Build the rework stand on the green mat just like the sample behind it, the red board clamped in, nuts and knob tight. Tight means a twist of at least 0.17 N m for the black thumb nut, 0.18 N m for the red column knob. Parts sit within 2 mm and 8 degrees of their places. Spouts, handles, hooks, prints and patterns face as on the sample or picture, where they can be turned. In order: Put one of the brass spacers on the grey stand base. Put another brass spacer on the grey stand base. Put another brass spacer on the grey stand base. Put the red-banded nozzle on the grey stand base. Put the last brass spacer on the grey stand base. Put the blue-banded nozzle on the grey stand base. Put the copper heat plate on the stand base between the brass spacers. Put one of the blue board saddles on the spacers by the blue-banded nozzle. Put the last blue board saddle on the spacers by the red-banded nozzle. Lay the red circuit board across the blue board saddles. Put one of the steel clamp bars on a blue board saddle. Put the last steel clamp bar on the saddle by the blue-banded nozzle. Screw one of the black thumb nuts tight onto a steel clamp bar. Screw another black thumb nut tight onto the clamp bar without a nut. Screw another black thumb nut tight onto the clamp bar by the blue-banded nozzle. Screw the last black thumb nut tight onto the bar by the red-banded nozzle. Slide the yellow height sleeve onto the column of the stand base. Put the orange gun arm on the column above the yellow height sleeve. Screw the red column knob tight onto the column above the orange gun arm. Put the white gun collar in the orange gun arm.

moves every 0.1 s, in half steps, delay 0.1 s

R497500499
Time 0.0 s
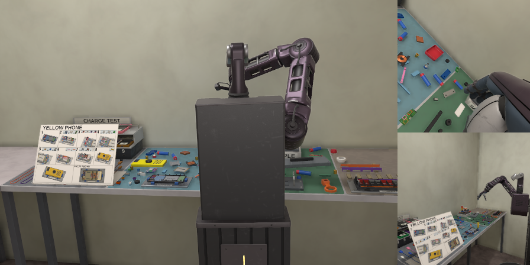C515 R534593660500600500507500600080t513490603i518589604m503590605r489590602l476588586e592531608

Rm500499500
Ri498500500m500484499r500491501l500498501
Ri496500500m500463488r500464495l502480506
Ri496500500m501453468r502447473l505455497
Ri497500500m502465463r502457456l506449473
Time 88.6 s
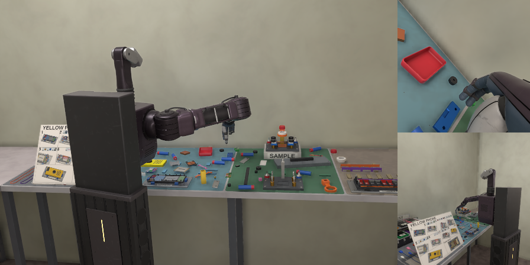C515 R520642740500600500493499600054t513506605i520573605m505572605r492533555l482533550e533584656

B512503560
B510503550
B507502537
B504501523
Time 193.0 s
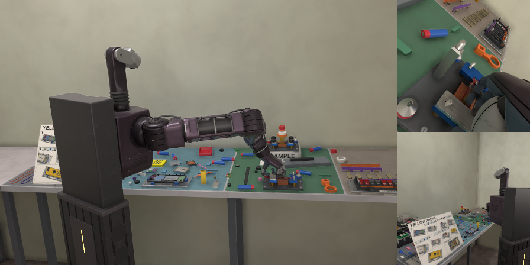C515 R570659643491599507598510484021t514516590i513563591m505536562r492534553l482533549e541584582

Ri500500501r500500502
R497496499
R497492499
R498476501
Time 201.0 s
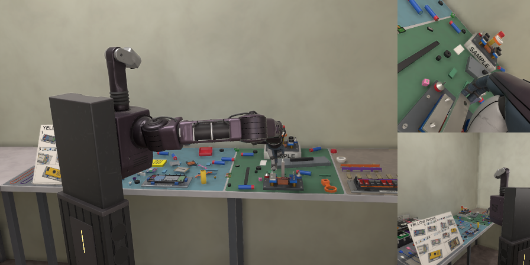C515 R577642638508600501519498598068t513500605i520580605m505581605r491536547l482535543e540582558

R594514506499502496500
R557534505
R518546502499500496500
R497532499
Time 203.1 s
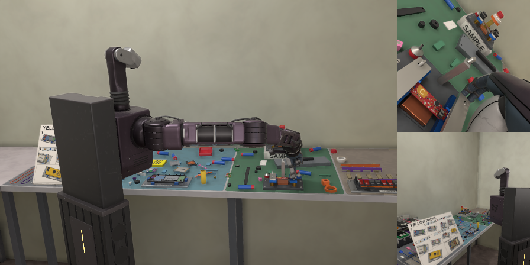C515 R591654639514599498521499598068t513500605i520580605m505581605r491536547l482535543e542590568

R497510499t503517500r500501500
R497506499e502498506
R497502499
hold
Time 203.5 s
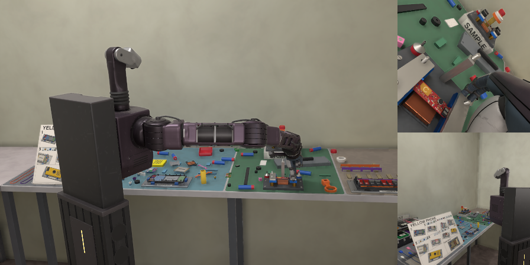C515 R591656639514599498521499598068t513500605i520580605m505581605r491536547l482535543e542590569

hold
hold
hold
hold
R496498498
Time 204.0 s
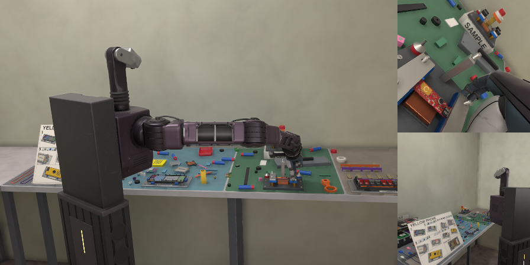C515 R591656639514599498521499598068t513500605i520580605m505581605r491536547l482535543e542590569

hold
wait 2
Rt500509501i499493501m500498500
Rt500501500i500500501m500499500
Rt500498500i500502500m500502500
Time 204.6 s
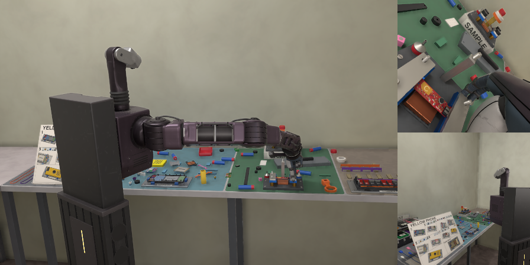C515 R591656639514599498521499598069t513500605i520581605m505582605r491536547l482535543e542590569

Rt501496500i500504500m500504500
Rt500493500i500504500m500507500r500500501l500500501
Ri500504500m500504500r500498505l501498502
Rm500501500r500499503l500498504
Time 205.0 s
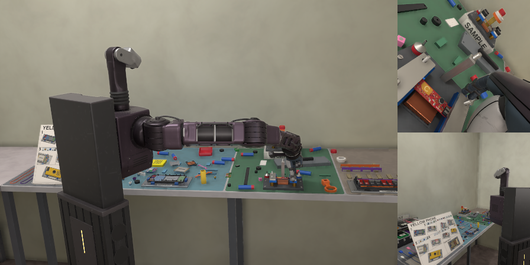C515 R591656639514599498521499598080t513493604i520587605m505588606r491536549l482534544e542590569

Rr500498505l500499503
Rr500499504l500500502
Rr500499504l501500501
Rr500500502l501500501
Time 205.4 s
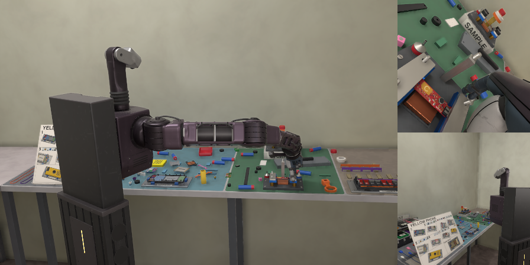C515 R591656639514599498521499598080t513492604i520587605m505587606r491534555l482533547e542590569

Ri499499500l500500501
R497496499l500500501
R497492499l500500501
R497482499l500500501
R497472499l500500501
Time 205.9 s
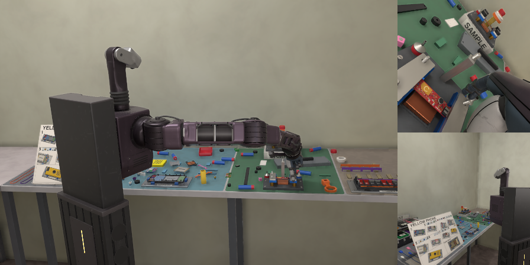C515 R591655639514599498521499598080t513492604i520586605m505587606r491534555l482533548e542589568

R498472501l501500501
R498484501l501500501
hold
hold
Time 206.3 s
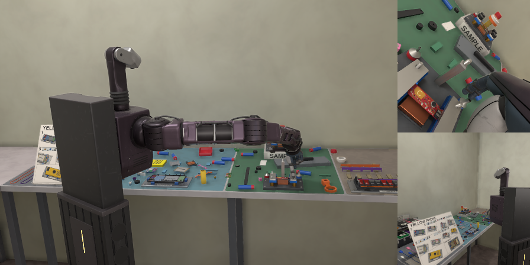C515 R591651639514599498521499598080t513492604i520586605m505587606r491534555l482533550e542588568

R496498501
hold
hold
R498464501501510502500t500514501i500487501m500489500
R495430506502520503500
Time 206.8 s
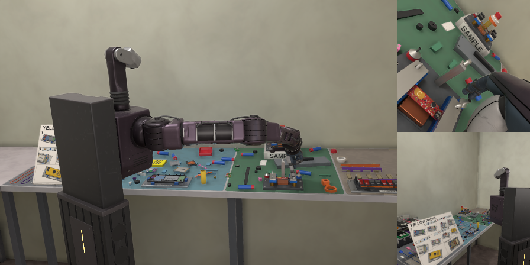C515 R591651639514599498521499598080t513492604i519585605m505587606r491534555l482533550e541586567

R477422538502528503500t500512500i500489500m500489500
R461436571502532506500t500509499i500492499m500488499e497448541
R449472598502536506500t500510500i500491500m500488500e497466570
R442506610502538506500t500505500i500496500m500495500
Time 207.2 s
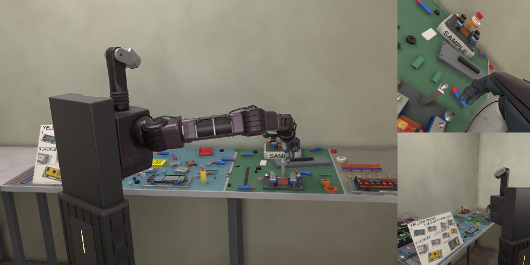C515 R585636649510599497541498591048t513509604i519570605m505570605r491534555l482533550e541577574

R440526614503536508500t500504500i500495500m500495500
R440528614505536507500i500498500m500498500
R439528613505534504500t500507499i500495499m500495499r500500499l500500499
R441530609505534504500t500502500i500498500m500498500r501500500l500500501e460518615
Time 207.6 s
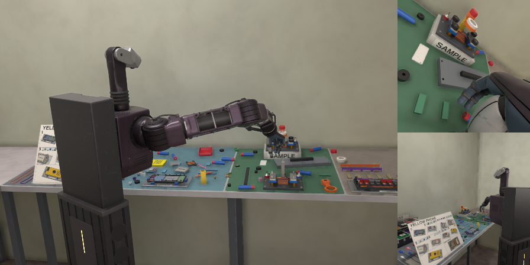C515 R573642673505600497563500577037t513514605i519564606m505564605r491534555l482533550e537578597

R447546600506534505500i501500500m501500500r500500501l500500501e452532611
R457560578505530504500t500498500m500501500r500500501
R473566545504524502500i500501500m500501500
R489560515503516501500
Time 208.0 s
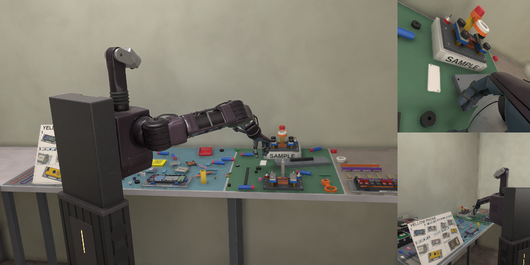C515 R563652692501600499579500561035t513516604i520563605m505563605r492534556l482533550e527587617

R497538499
hold
hold
R497498499500500500500
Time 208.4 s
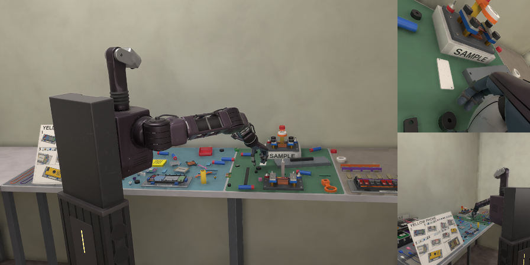C515 R562659692500600500582500557035t513515604i520563605m505563605r492534556l482533550e526590618

hold
R498504501
R498510501
R498520501
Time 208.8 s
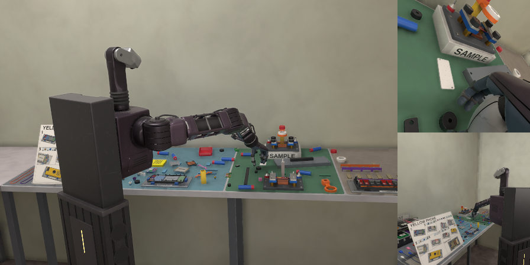C515 R562660693500600500582500557035t513515604i520563605m505563605r492534556l482533550e526591618

R497526499
R497522499
R497512499
R497504499
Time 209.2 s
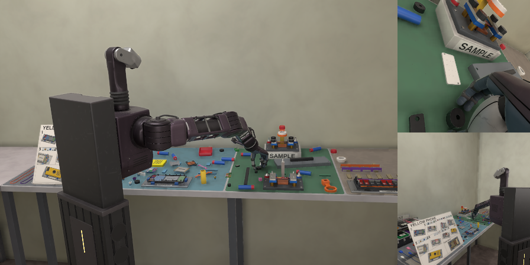C515 R562665693500600500582500557035t513515604i520563605m505563605r492534556l482533550e525594619

hold
hold
Rt500505500i500495500m500495500
hold
R496498501i500495500m500495500
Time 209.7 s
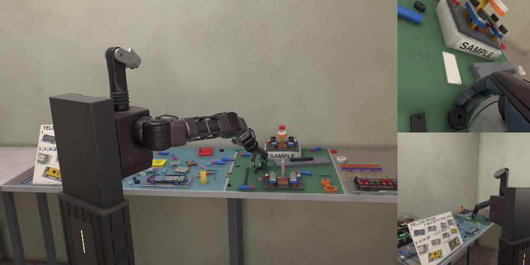C515 R562665693500600500582500557029t513519604i520560606m505560605r492534556l482533550e525595619

Rt500503500i500495500m500495500
Rt500503500
Rt499503500
Rt500504499i500497499m500498499r500500499l500500499
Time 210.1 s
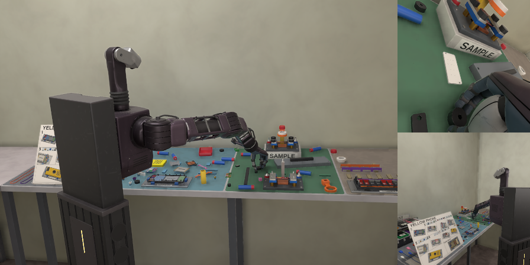C515 R562665693500600500582500557022t513521604i520556606m505556605r492534556l482533550e525595619

Rt501511497i499494498m500495498r500500497l500500498
Rt502515496i499492498m500493497l501500498
Rt501513497i499493498l501500498
Rr500500498l501500498
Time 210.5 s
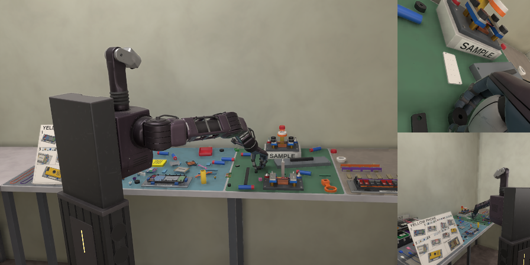C515 R562665693500600500582500557018t513524604i520554605m506555604r492534553l482533548e525595619

Rt501511497m499494498r500500498
Rt501509498i499495499m499495499r500500498l500500498
R499494498t501507498i500496499m500496499r500500498l500500498
R510470493t501506498m500497499r500500498
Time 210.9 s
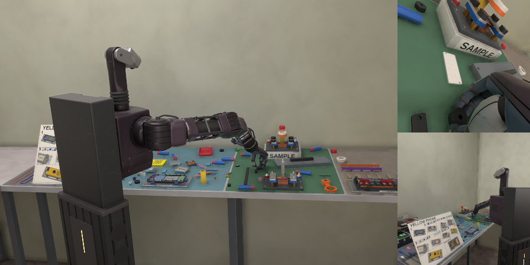C515 R562665693500600500582500557019t513523604i520555605m505554605r492534551l482533546e525594619

R526446485t501505499i500497499m500498499r500501498l500501498
R555438467501498502500t501505499e524466471
R581440452501496502500
R592442436500496500500t501507498i499496499m500497499r499501499l500501500
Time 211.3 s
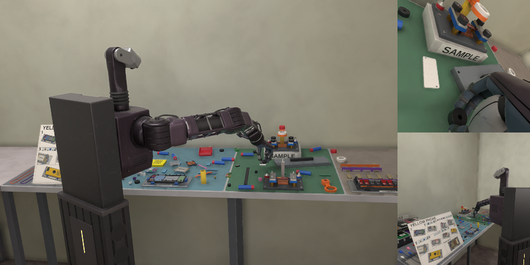C515 R573653687500600500581500558019t513522604i520554605m505554605r492534549l482534544e529588613

R586444424498496501500
R568444409498496501500t501508498l500501499
R548446397500496500500t501509498i499495499m500496499r500501499
R530450385500496500500t501510498i499494499e534456384
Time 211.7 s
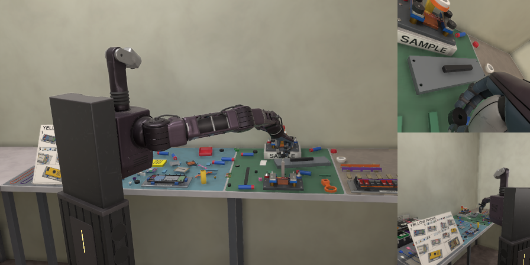C515 R589642668499600500580501560019t513523604i520554605m505554605r491535548l482535543e537583597

R516460382500496500500r500501499e525462381
R508498399498496501500t500508498e513488403
R504538422499496503500t500507499i499496499m500497499
R500560458499496503500t500505499m500498499
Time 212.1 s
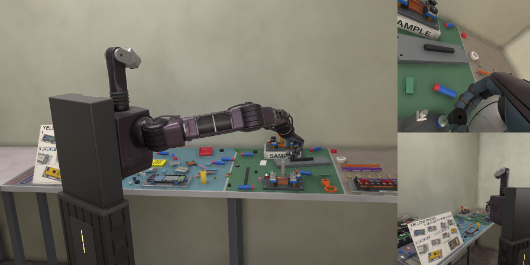C515 R592641647498600500578501563019t513523604i520554606m505554605r491536547l482535543e541580577

R500560486t501504499i500497499r500499501l500499501
R497538499t501503499i500498499m500499499r500499502l501499502
Rt501502499m501499500r500499503
Rt501504499r500499503l501499502
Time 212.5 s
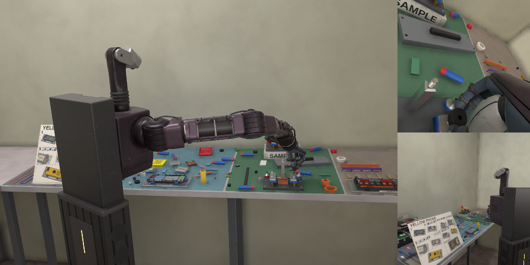C515 R592650645498600500577502564020t513522604i520554605m505555605r491535549l482534545e541584576

Rt501507499i499497500m500497500r500500501
Rt501511498i499495499m500495499r500500499l500500499
R498502501501500497500t501510498r500501498
R498506501502500496500t501508498
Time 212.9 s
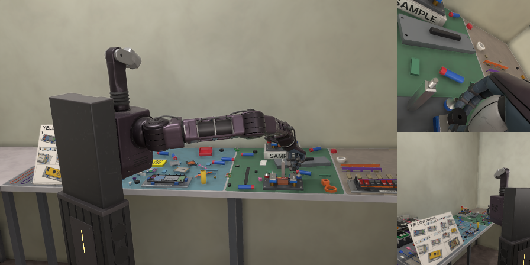C515 R593650645498600500577501563019t513523604i520554606m506554606r492535549l482534545e541584576

R497506499503500498500t500505499i499496499m500497499r500501499l500501499
R499506498t500504499m500498499
R497508499t500503499i500497499r500499501l500500501
R497510499i500498499m500499499r500499502l501499502
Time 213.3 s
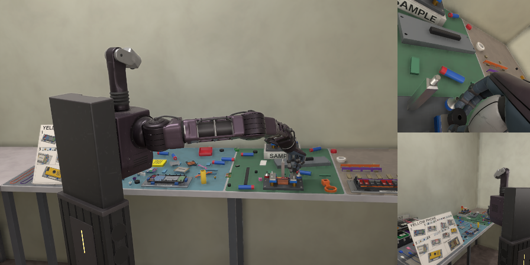C515 R593652645499600501577500564020t513522604i520554605m506554605r492535549l482535544e541585576

R497508499t500503500i500499500r500499503l501499503
R497506499t501504500i500498500
Rt501507499i499496499m499497499l500500501
R497500499t501506499r500500499l500500499
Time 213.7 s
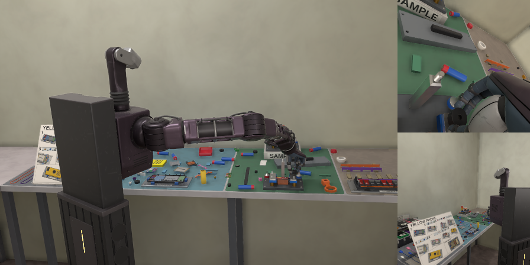C515 R593653645499600501577500564019t513523605i520554605m505554605r492535551l482534546e541586576

Rt501504499i499497499m500498500r500500499l500500499
Rt500503500i500498500
R497500502t500502500m500499500r500500501l500500501
R495502518499500498500t500501500i500499500m500499500
R490502531t500500499i500500499m499500500r500500501l501500500
R478500532499500498500t501501500i500501500r500500499l500500499
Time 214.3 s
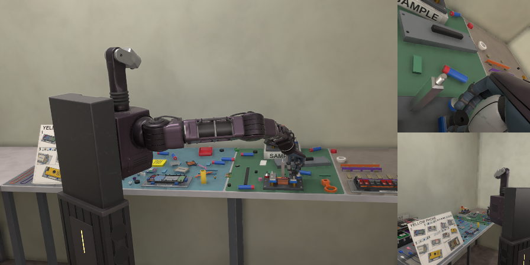C515 R592654648500600501577500564021t513520605i520553605m505554605r492534552l482533547e541587579

R468498517m500501500r500500499e499484506
R474498491t500501500i500502500r500500501l500500501e501486484
R492498467i500501500
R518498451t499501500r500500503
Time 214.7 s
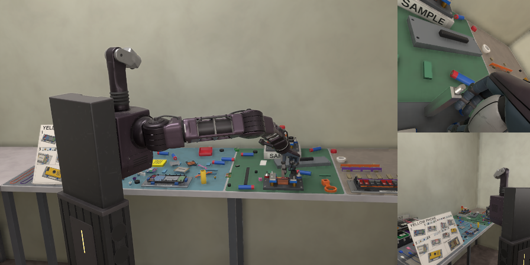C515 R588654648500600501577499564021t513522605i520555605m505557606r492534552l482533547e541584577

R536500446498500501500l500500501
R544502450l500500501
R539502468m499492497l500500501
R521498505i498493499m500498499r500499501l500500501
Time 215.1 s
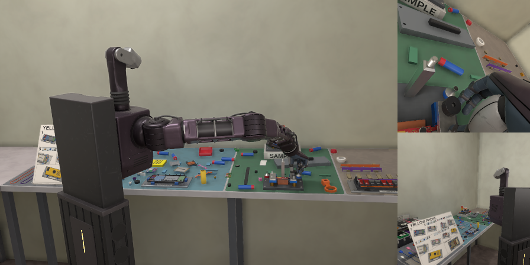C515 R596654640500600500577500564021t512523605i520557606m505555605r492534554l482533548e542586573

R499498534i499498500
R479498551m500501501l500500501
R464498549i500501500e497490531
R454496539t504502500e498482518
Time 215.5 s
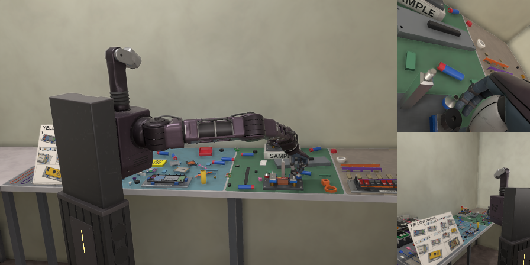C515 R594654647500600500577501563025t505517605i519555606m505555605r492533555l482533549e541586580

R455496526t509507500e499484503
R472500495l501499501e502500474
R494500467t501501500e502508457
R516500450r500500501
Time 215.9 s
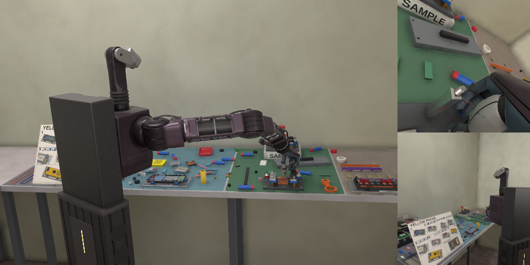C515 R588654648500600500577500564020t513524605i520556605m505557606r492533555l482533550e541585577

R535498445
R543500453
R540502470i499494499m499491497
R521498505i499493499m500498499
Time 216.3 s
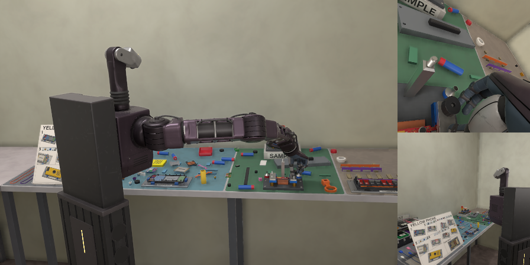C515 R596654640500600500577500564020t513523605i520557606m505555605r492533556l482532550e542587573

R501498533i500498500
R478498549
R462498551i500501500
R454498542
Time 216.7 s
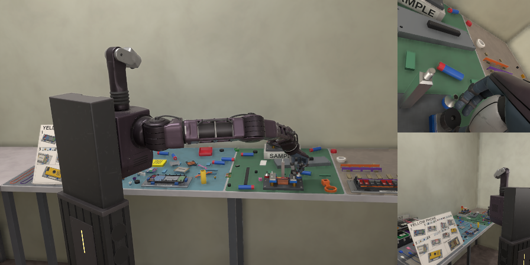C515 R594654647500600500577501563025t505517605i520555606m505555605r492533556l482532550e541587579

R455496526t509507499m500501500
R474498494t504505499e501486484
R493498466t500501500
R516498450
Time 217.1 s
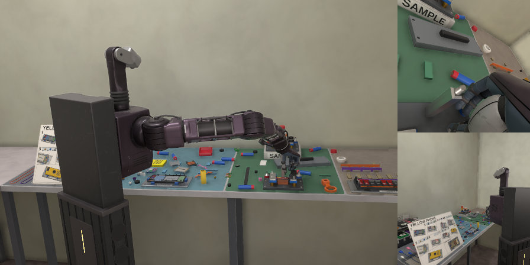C515 R588654648500600500577500564020t514524604i520556605m505557605r492533556l482532550e541585577

R533500446
R543502453m499492498
R540502470i499494499m499491498
R521498505i499493499m500498500
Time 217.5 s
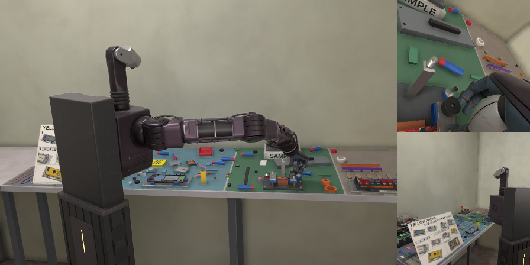C515 R596654640500600500577500564020t513523605i520557606m505555605r492533556l482532550e542587573

R501498533i500498499
R478498549
R462498551i500501500m500501500
R452498540
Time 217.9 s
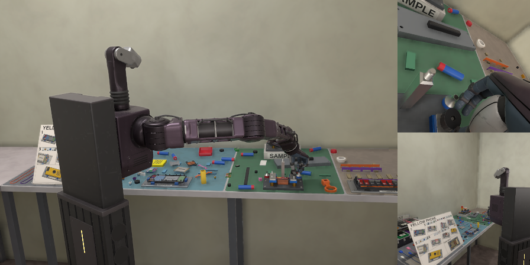C515 R594654647500600500577501563025t505517605i520555605m505555605r492533556l482532550e541587579

R455498526t509507499
R474498494e500486483
R494498467t501501499e501486470
R518498451t499499500
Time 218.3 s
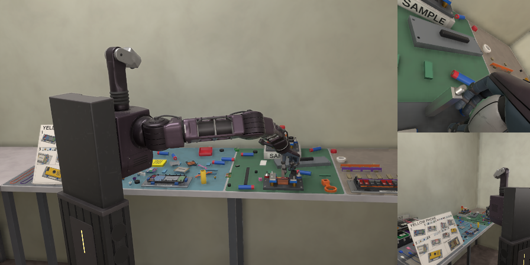C515 R588654648500600500577500564020t514524604i520555605m506557605r492533556l482532550e541585577

R535498445
R542502452m499492498
R541502467m499491498
R523498487i498493499m500498500
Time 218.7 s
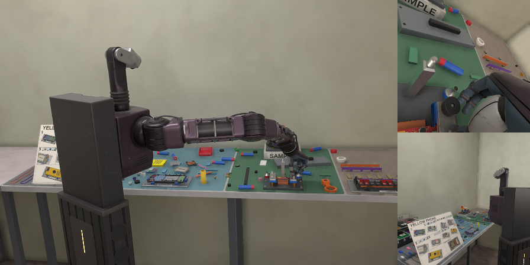C515 R596654639500600500577500564021t513523604i520557605m505555605r492533556l482532550e542586573

Ri500498500
hold
Ri500501500m500501500
R498498501
R497498517
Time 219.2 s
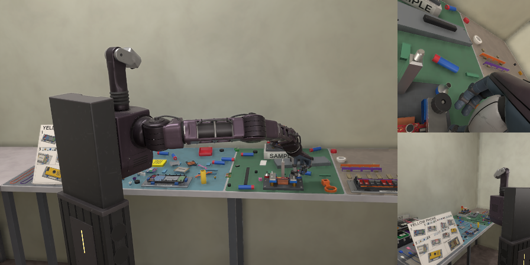C515 R597654639500600500577500564020t513523604i520555605m505555605r492533556l482532550e542587574

R492500537
R476500550
R462498551
R452496540e499486516
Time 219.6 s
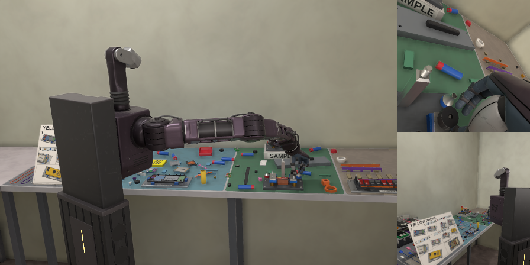C515 R595654646500600500577500563024t505519604i520556605m505555605r492533556l482532550e541587580

R453498527t510508500e498484501
R474500494e501486484
R495500465t501502500e502496464
R516496450t499500500e504502463
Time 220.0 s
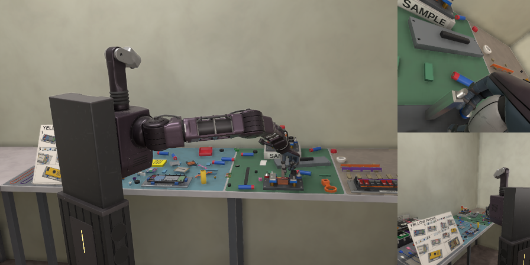C515 R588654649500600500577500564019t514524604i520556605m505555605r492533556l482532550e541584577

R534498447e501508466
R543502453t499499500m498492498e500506486
R538502471i499494499m499492498e501510504
R521498505m500498499
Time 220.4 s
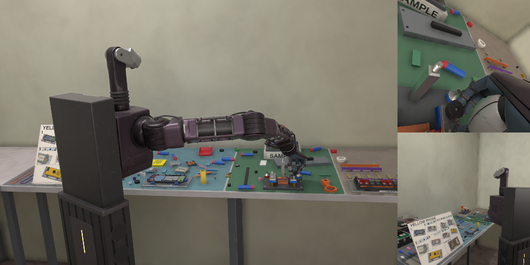C515 R595654640500600500577500564021t513523604i520558606m505556605r492533556l482532550e542586574

R501498533i500498500
R478498549m500501500
R462496551i500501500
R452496540
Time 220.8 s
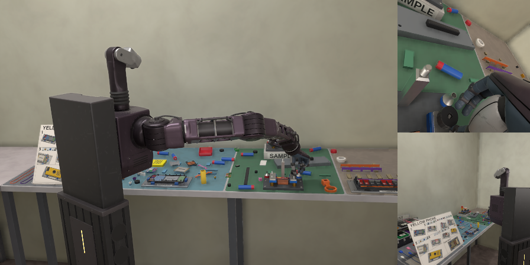C515 R595654646500600500577501563023t506519604i520555605m505555605r492533556l482532550e541586580

R455498526t509507500
R474500494e503502476
R494498467t501501500
R518498451
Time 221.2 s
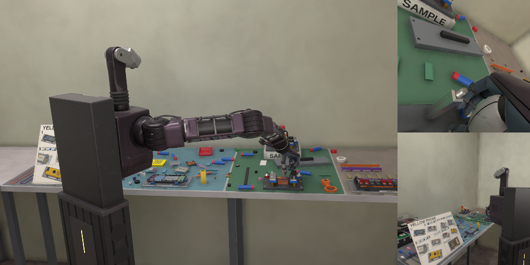C515 R588654649500600500577500564019t513523604i520556605m505555605r492533556l482532550e541585577

R534500447
R543502453
R537502469i499495499m499492498
R519498504i499493499m500498500
